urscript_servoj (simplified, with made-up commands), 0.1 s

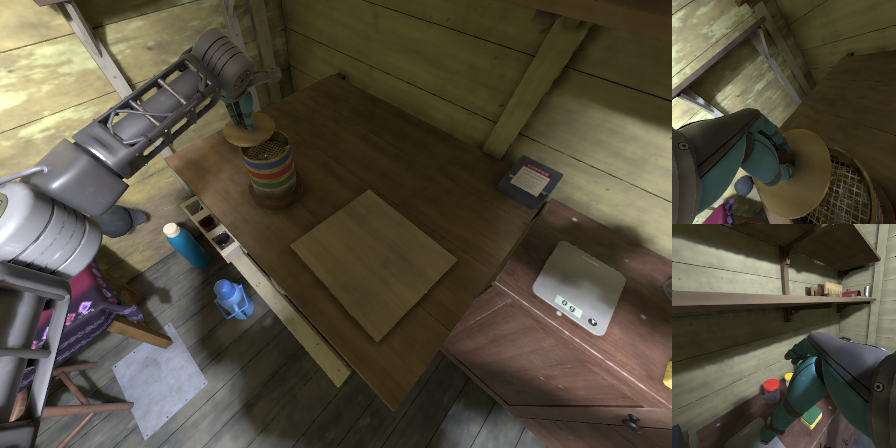R joints 6 119 9 141 -124 104 -27, 425 -448 353, 64 -33 -69, -12 -93 34, 96, tips 15 -12 123, 21 106 124, 4 106 125, -13 107 122. L joints 93 31 -82 57 52 -77 59, 765 317 222, 5 4 -100, -84 -54 -6, 14, tips 15 -33 124, 22 -63 125, 4 -62 125, -12 -58 122. Torso joints 566. Head 9 56. Camera 230 11 619, 56 9 -83, 16 -99 0
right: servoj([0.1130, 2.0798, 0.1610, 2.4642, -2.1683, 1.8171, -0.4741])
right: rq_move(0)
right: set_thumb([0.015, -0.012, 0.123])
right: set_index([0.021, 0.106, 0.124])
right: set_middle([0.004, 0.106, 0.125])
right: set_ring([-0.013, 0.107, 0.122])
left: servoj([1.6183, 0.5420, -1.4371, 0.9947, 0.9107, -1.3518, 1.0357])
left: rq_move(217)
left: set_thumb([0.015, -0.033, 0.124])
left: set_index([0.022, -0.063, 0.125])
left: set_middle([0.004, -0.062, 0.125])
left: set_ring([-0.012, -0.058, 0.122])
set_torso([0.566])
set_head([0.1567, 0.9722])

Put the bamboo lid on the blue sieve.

right: servoj([0.1143, 2.0793, 0.1601, 2.4642, -2.1686, 1.8171, -0.4749])
left: servoj([1.6141, 0.5448, -1.4384, 1.0273, 0.9033, -1.3654, 1.0628])
left: rq_move(255)
left: set_thumb([0.016, -0.047, 0.120])
left: set_index([0.020, -0.054, 0.122])
left: set_middle([0.004, -0.056, 0.122])
left: set_ring([-0.013, -0.058, 0.122])
